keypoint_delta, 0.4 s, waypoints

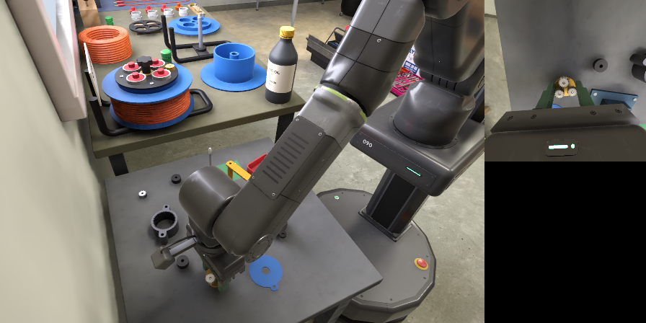R -27 546 262, 0 100 0, -62 0 78, 42. Base. Camera 1265, 3 69 73, 100 -4 0

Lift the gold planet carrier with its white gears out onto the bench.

R501509500494499505502499496 B500500500
